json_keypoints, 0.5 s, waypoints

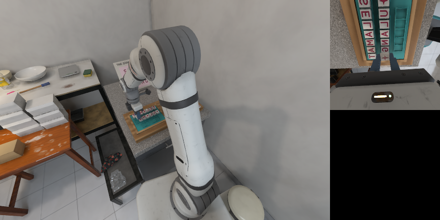R 505 144 96, 0 -1 -100, -95 -31 0, 25. Base. Head -17 46. Camera 0 127 637, 66 -20 -72, -29 -96 0
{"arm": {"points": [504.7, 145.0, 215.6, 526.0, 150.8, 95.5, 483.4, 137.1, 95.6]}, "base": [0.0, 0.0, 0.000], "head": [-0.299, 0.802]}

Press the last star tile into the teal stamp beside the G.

{"arm": {"points": [500.9, 154.2, 202.9, 510.6, 157.1, 82.9, 491.2, 152.1, 82.9]}, "base": [-0.1, 0.0, 0.000]}
